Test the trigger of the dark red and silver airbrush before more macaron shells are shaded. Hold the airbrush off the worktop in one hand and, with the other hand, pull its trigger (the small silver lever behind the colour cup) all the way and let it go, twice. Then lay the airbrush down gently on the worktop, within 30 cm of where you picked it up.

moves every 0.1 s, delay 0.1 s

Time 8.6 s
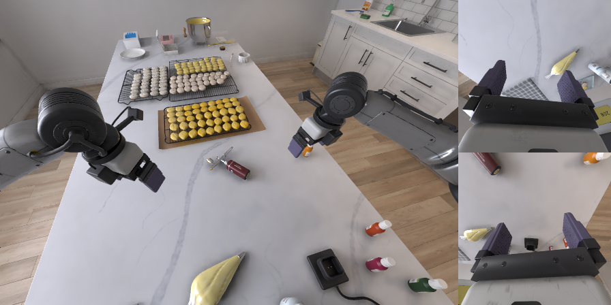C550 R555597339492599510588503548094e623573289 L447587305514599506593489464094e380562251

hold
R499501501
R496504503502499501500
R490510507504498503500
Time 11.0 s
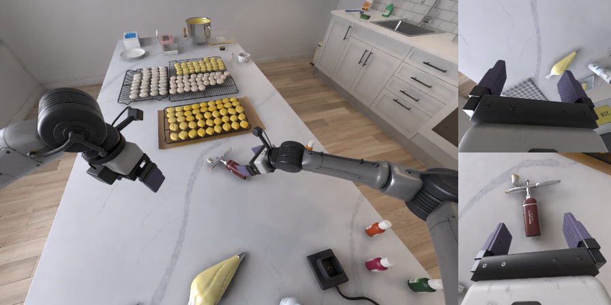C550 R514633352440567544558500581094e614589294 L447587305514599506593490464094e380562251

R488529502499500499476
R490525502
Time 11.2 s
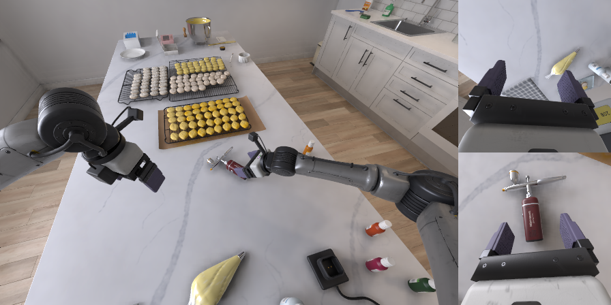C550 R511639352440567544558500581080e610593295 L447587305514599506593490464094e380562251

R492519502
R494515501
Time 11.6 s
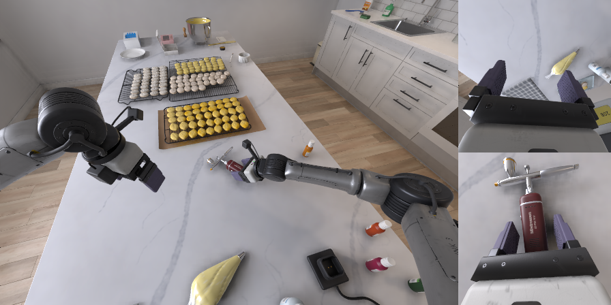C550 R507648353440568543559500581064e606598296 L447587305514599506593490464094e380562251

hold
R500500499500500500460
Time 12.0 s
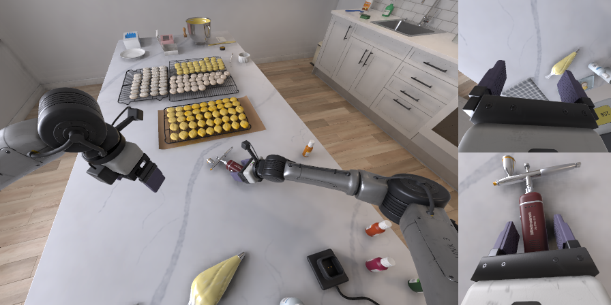C550 R507649353440567543559500581064e605598297 L447587305514599506593490464094e380562251

hold
hold
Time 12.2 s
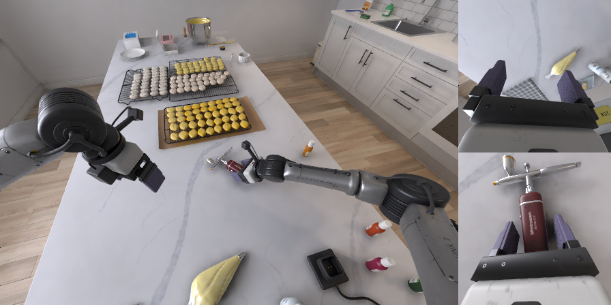C550 R507649353440567543559500581060e605598297 L447587305514599506593490464094e380562251

R500500500500500500460
R500500500500500500460
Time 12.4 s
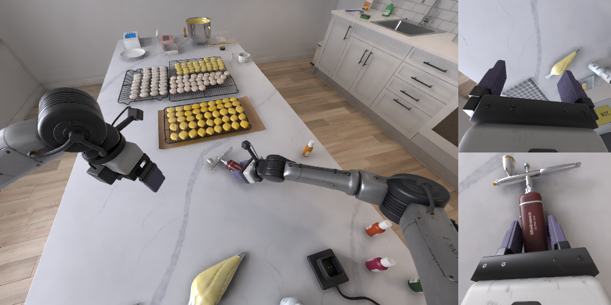C550 R507649353440567543559500581042e605598297 L447587305514599506593490464094e380562251

R500500500500500500461
hold
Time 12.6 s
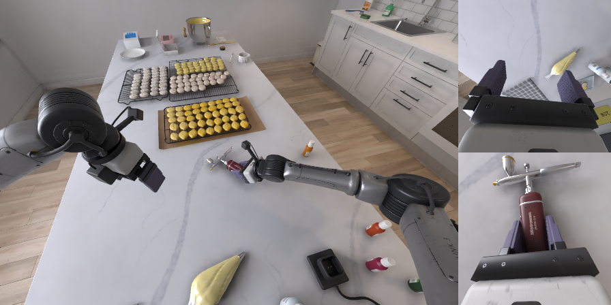C550 R507649353440567543559500581039e605598297 L447587305514599506593490464094e380562251

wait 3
R500488500 L504502507501494497460
R500476500501500500500 L509505514501488494460
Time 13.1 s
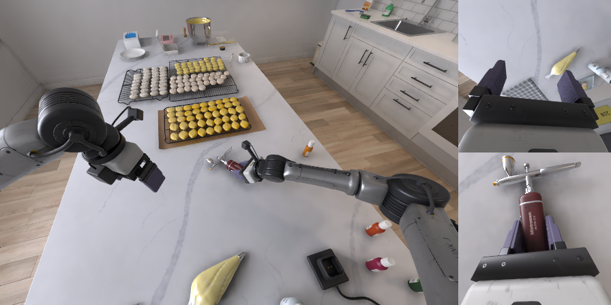C550 R507649353440568543559500581039e605598297 L447587305514599507593489466094e380562251

R499465499503500499500 L513506519501485492460
R499461496504500498500 L514507522502483490500
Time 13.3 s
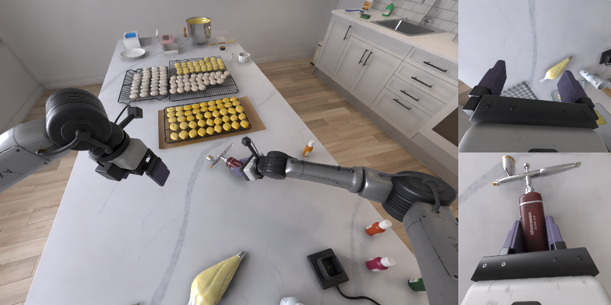C550 R507643353441568544559499581039e606596297 L450588309519598509596484476091e381563252

R497462491508500495500 L515508525502479489460
R495469487512500492500 L517509527503477488460
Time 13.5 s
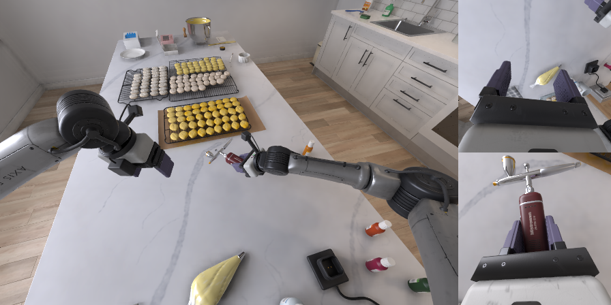C550 R507634351442567546559494581039e607592297 L453590314525596514597477489073e382565254

R493474485514500491500 L518509529503476487461
R493478485514499491500 L517509530503476487500
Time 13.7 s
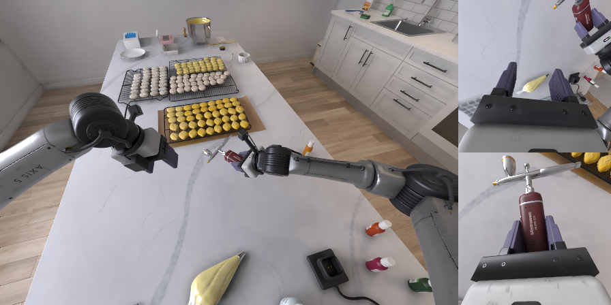C550 R506628348447566553558482580039e608590298 L457592320530593520594468506055e384567256

R494481485513499491500 L517509530503475487500
R495482485513500491500 L517509530503475487500
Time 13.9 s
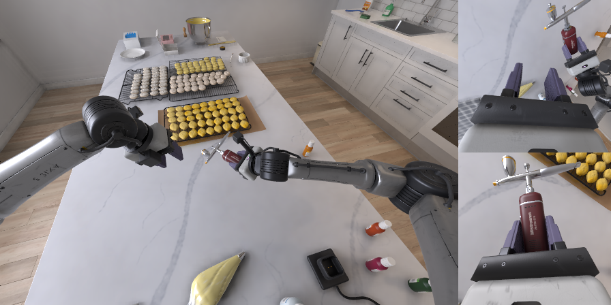C550 R504623345451564560555470578039e607589299 L460594327535589528588459523037e387570258

R494482485514500491500 L517509529503477487500
R494483485514499491500 L515508527503478488500
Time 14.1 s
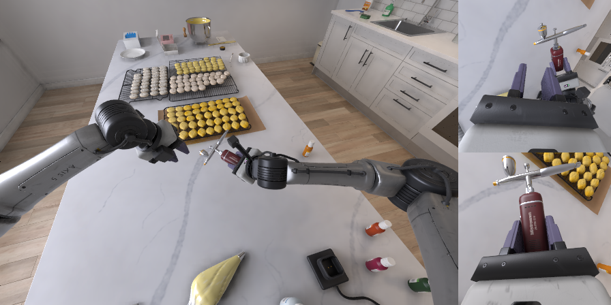C550 R503619341456561566553458574039e605588300 L464596333537585536578450537030e389573260

R495485486512499492500 L512507524502480490500
R495487488510500493500 L511506520502483491500
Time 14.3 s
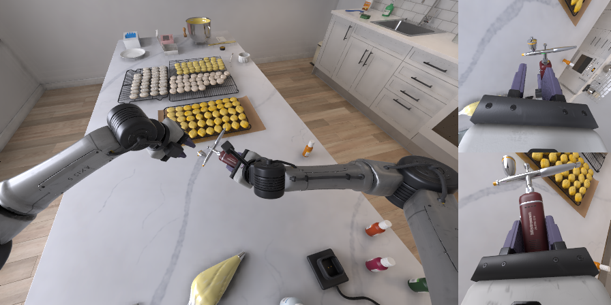C550 R502616338460557572549447569039e603587301 L467598339538581544566443548030e392576262

R496490491508500494500 L509505517502486492500
R497491493507500496500 L507504513502489494500
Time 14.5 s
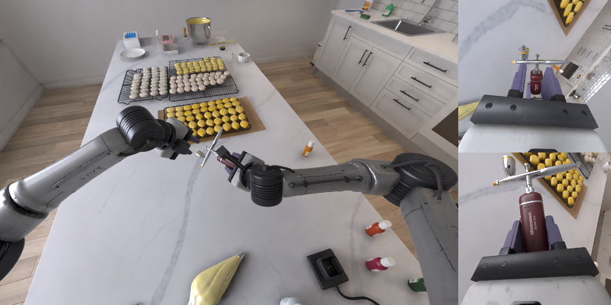C550 R501613336462553576546440565039e600586302 L470599343538578549556438555030e394577264

R498494496504500498500 L504501508501494497500
hold
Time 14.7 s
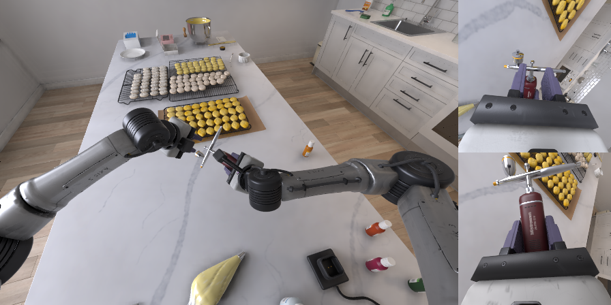C550 R500611334464551578545436562039e599585303 L471600346537576553549436558030e396579265

hold
hold
L504507504
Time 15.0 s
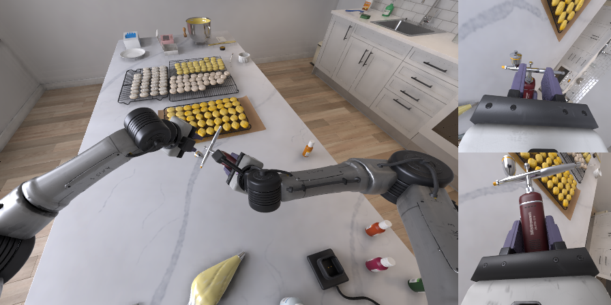C550 R500611334464551578544436562039e598585303 L471600346537576553549436559030e397579265

L507513509501501501500
L509516511
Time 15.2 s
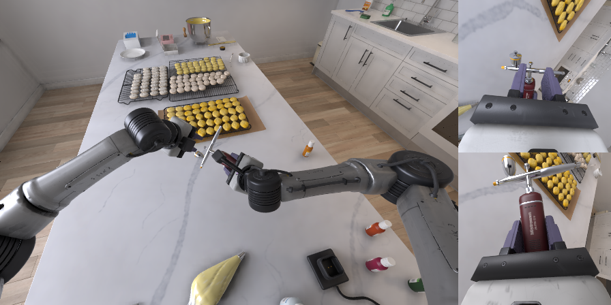C550 R500611334464551578544436563039e598585303 L472601347537576553549435558030e397580266

L508516511
L506513509e509503505
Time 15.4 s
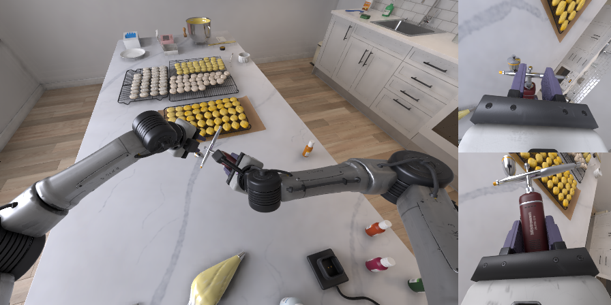C550 R500611334464551578544436562039e598585303 L474605349537576553550435558030e400581267

L504510507
L503507506
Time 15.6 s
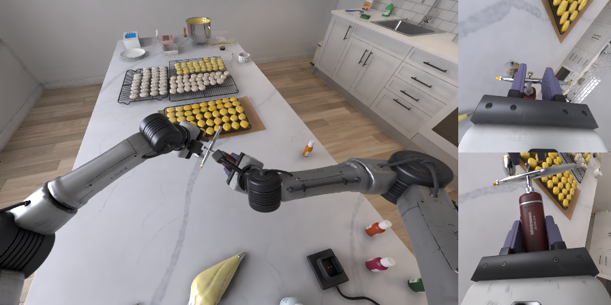C550 R500611334464551578544436563039e598585303 L475608351537576553550436558030e402582268

L503506504
L502502503
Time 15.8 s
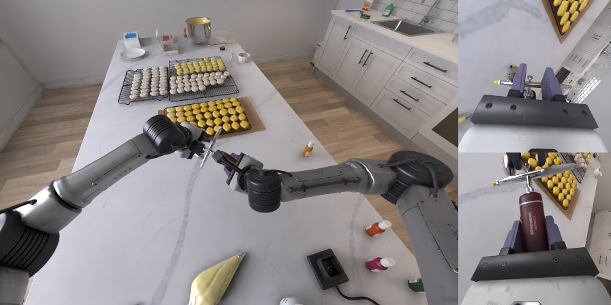C550 R500612334464551578544436563039e598585303 L476610353537576553550435558030e403583269

L502500502
L502497503
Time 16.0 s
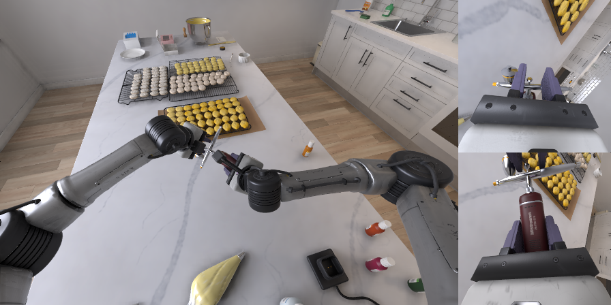C550 R500612334464551578544436563039e598585303 L476610353537576553550435558030e404584269

L502496504
L503495505
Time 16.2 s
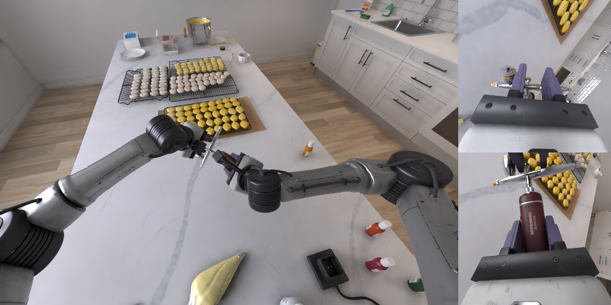C550 R500612334464551578544436562039e598585303 L477610354537576553550435558030e405583270

L503495505
L503496504
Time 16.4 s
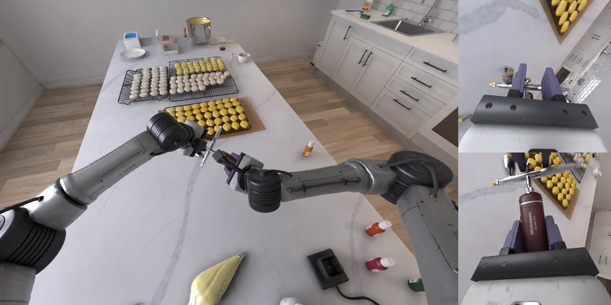C550 R500611334464551578545436562039e598585303 L477609355537576553550436558030e406583270

L502497503
hold
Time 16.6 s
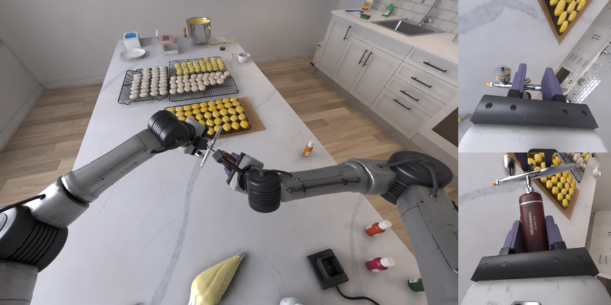C550 R500611334465551579545436562039e598585303 L478608356537576553550436558030e407582271

L501498501
hold
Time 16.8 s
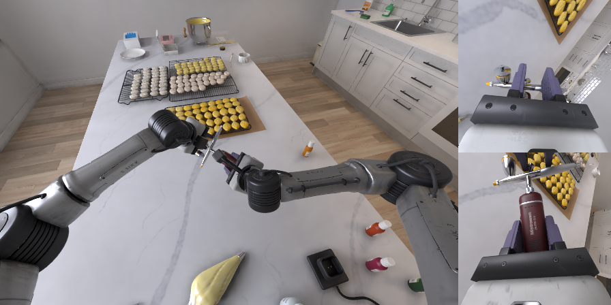C550 R500611334465550579546436561039e598585303 L478608356537577553550436558030e407582271

hold
L499500499
L498503496
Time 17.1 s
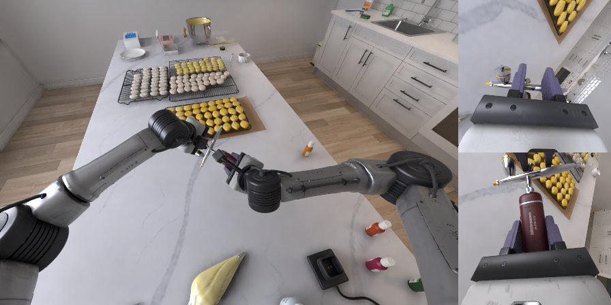C550 R500611334465550579546436561039e598585303 L478608356537577553550436558030e407582271

L497505495
L497505495
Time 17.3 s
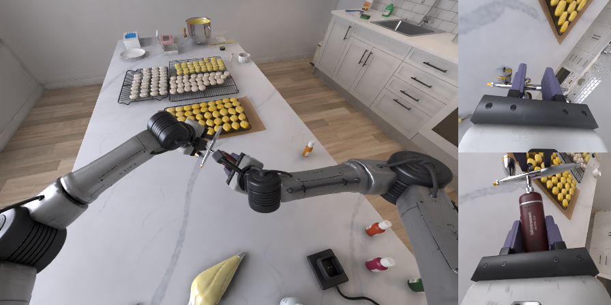C550 R500611334464551578545436562039e598585303 L477609355537576553550436558030e406583270

L497504497
L498502498
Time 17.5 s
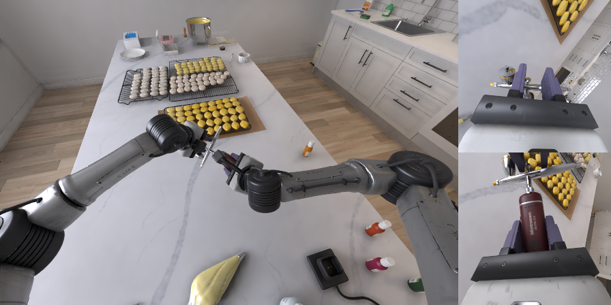C550 R500612334464551578545436562039e598585303 L477610354537576553550435557030e405583270

L499501499
hold
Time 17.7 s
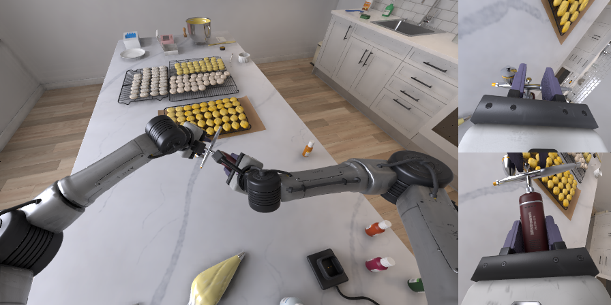C550 R500612334464551578544436563039e598585303 L476610353537576553550435558030e404584269

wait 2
L502498502
L503496504
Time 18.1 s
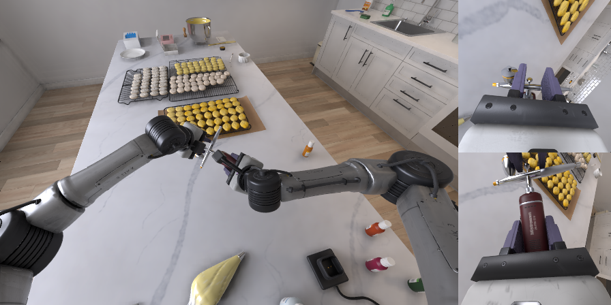C550 R500612334464551578544436563039e598585303 L476610353537576553550435558030e404584269

L503494505
L503494505
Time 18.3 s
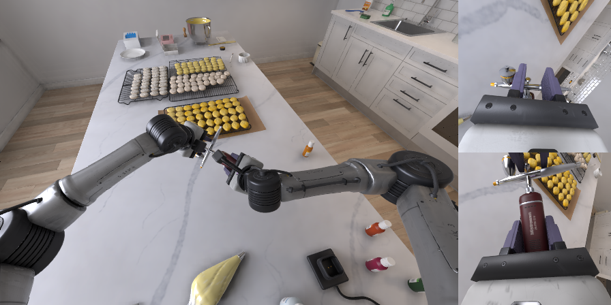C550 R500611334464551578545436562039e598585303 L477610354537576553550436558030e405583270

L503495504
L503497503
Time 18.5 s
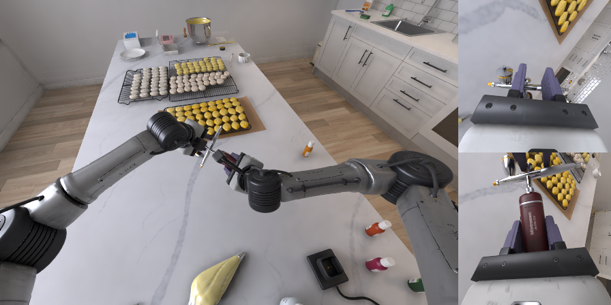C550 R500611334464551579545436562039e598585303 L478609355537576553550436558030e406583270

L502498502
hold
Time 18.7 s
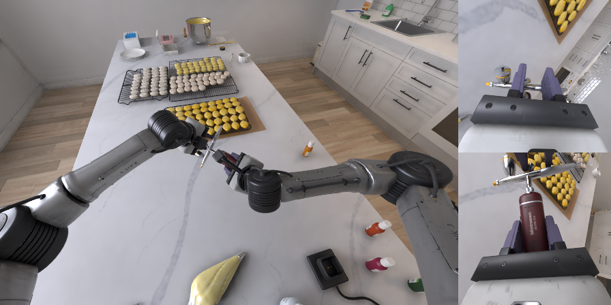C550 R500611334465550579546436561039e598585303 L478608356537576553550436558030e407582271

L501498501
hold
L500499501
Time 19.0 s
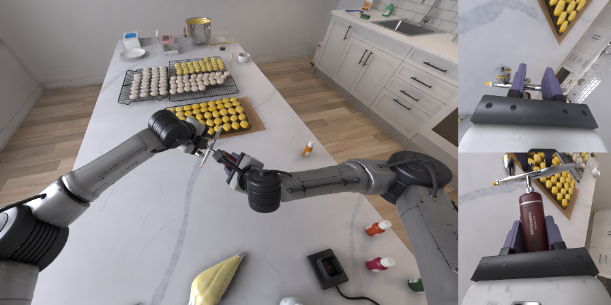C550 R500611334465550579546436561039e598585303 L478608356537577553550436558030e407582271

L499501499
L497503496
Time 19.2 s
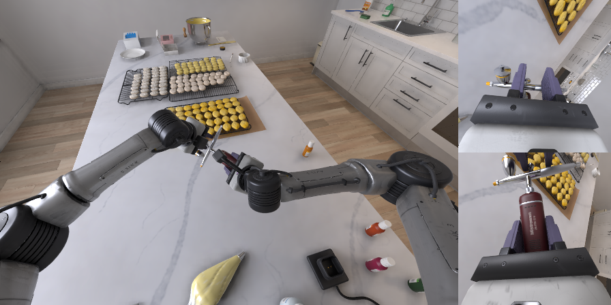C550 R500611334465550579546436561039e598585303 L478608356537576553550436558030e407582271

R500500499 L497505495
L497505495
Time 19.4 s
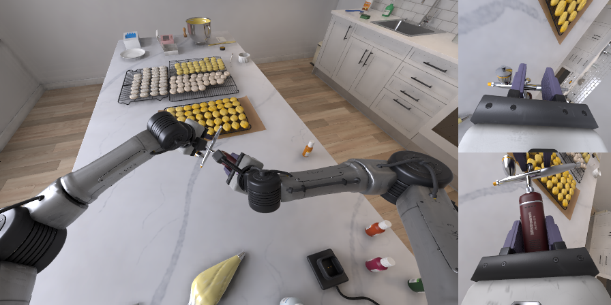C550 R500611334464551578545436562039e598585303 L477609355537576553550436558030e406583270

L497503496
L497500497
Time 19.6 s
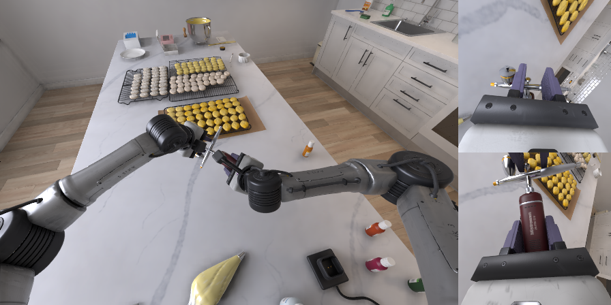C550 R500612334464551578544436562039e598585303 L477610354537576553550435558030e405583270

L495494494
L493486490
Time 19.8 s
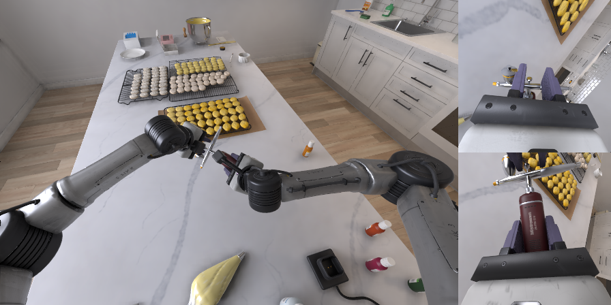C550 R500612334464551578544436563039e599585303 L476610353537576553550435558030e404584269

L489478485
R500500501 L487474482
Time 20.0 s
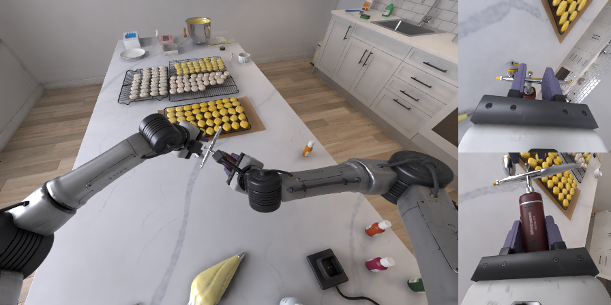C550 R500612334464551578544436563039e599585303 L474606350537576553550435557030e401582268

R501504504498500502500 L486472481
R503508507494500505500 L488475483499500500540e485484491
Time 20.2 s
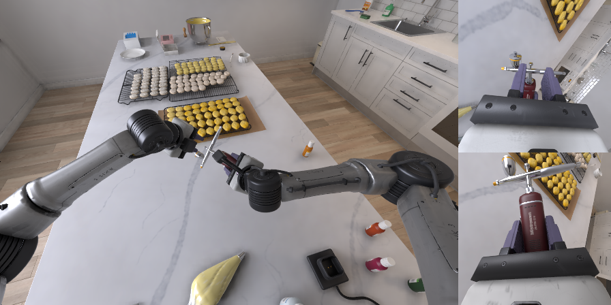C550 R500612334464551578545436563039e599585303 L471600346537576553550435557030e397580266

R504511510492500506500 L493485490499500500540
R505514512490500507500 L498495497500500500540
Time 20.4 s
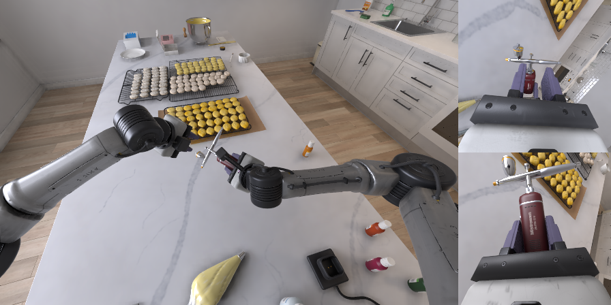C550 R501614336462554575547442566039e600586302 L469595342537576553550436558031e394577263

R506516514488501509500 L501500500500500500540
R506517515488501510500 L500500500500500500540
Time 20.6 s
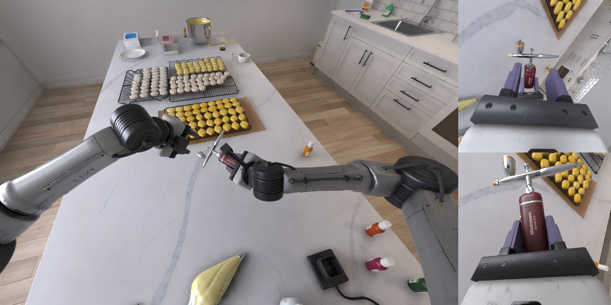C550 R502618339459558570550450571039e602587301 L469595342537576553550436558050e393576263

R505518516487500509500 L500500501500500500540
R506519516487500509500
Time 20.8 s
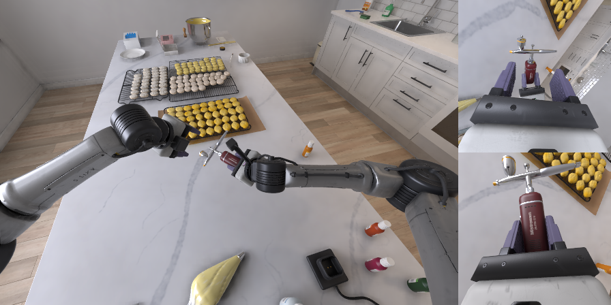C550 R503622342455562564554461575039e604588300 L468595342537576553550436558068e393576263

R506519516487500510500
R507520515487500510500 L500500500
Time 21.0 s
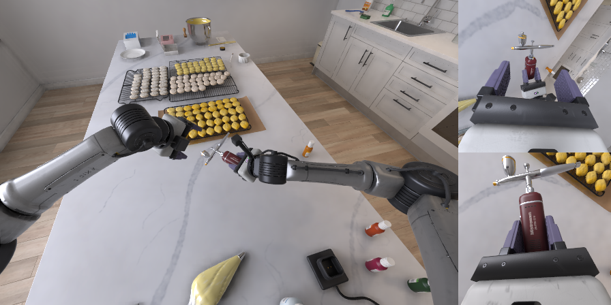C550 R504627346450565558556473578039e606589299 L469595342537576553550436558086e393576263

R506522515488501509500
R505525514489501508500
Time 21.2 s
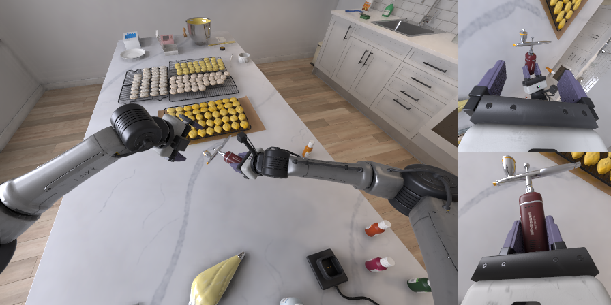C550 R506631349445566551558486580039e607590298 L469595342537576553550436558094e393576263

R503528509492500506500
R503528505495500504500
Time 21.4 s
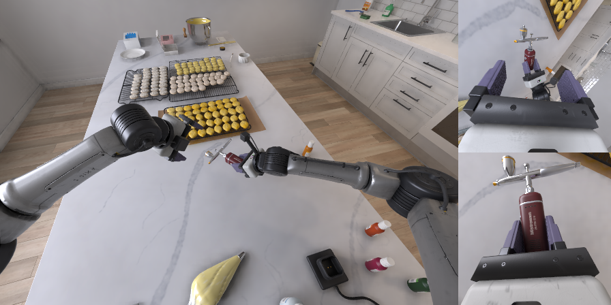C550 R507637352442567546559496581039e607592298 L469595342537576553550436558094e393576263

R502525502
R501521501
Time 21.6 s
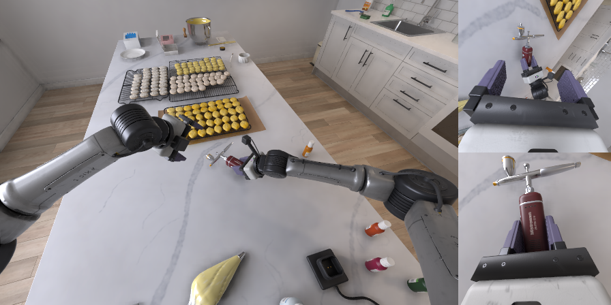C550 R507644353440567544559499581039e606594297 L469595342537576553550436558094e393576263

R500514500
R500509500
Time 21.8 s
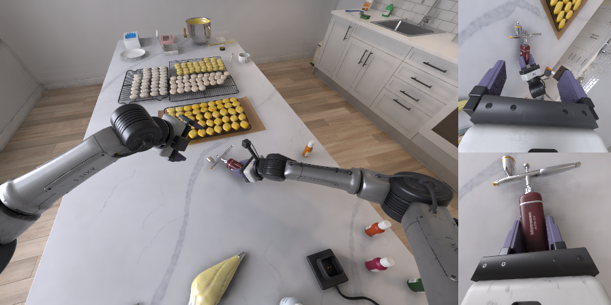C550 R507648353440567544559499581039e606597297 L469595342537576553550436558094e393576263

R500504500
hold
